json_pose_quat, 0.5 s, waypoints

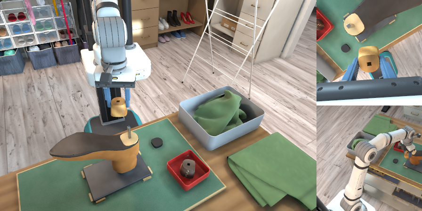R 607 -66 240, 1 0 -100, -35 -94 0, 46. Camera 1139 -157 679, -70 30 -64, 37 93 3
{"arm": {"position": [0.607, -0.066, 0.240], "rotation": [0.002, 0.984, -0.176, 0.004], "gripper": 0.046}}

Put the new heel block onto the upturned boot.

{"arm": {"position": [0.673, -0.061, 0.271], "rotation": [-0.001, 0.822, -0.569, 0.003], "gripper": 0.030}}
